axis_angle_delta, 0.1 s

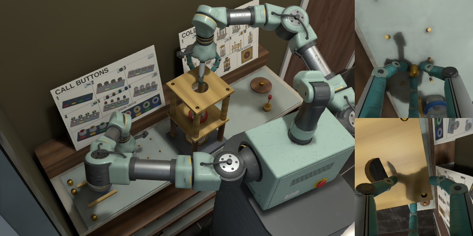R 470 85 354, -1 1 -100, 85 -52 -1, 73, tips 0 -47 146, 38 21 146, -37 20 146. L 433 430 31, 0 0 -100, -86 -52 0, 33, tips 0 25 146, 21 -12 146, -21 -12 146. Base. Camera -392 571 1345, 56 -25 -79, -41 -91 0

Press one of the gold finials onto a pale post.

right position: 0.0 0.0 -1.5; rotation: 0.29 0.96 0.03 0.5; gripper: 5.8; thumb: 0.0 3.0 -0.9; index: -3.2 -2.4 -1.4; middle: 2.8 -2.0 -1.2
left position: 0.0 0.0 0.0; rotation: 0.44 -0.83 -0.35 0.1; gripper: 3.4; thumb: 0.0 0.1 0.0; index: 0.0 0.0 0.0; middle: 0.0 0.0 0.0
base: 0.0 0.0 0.0
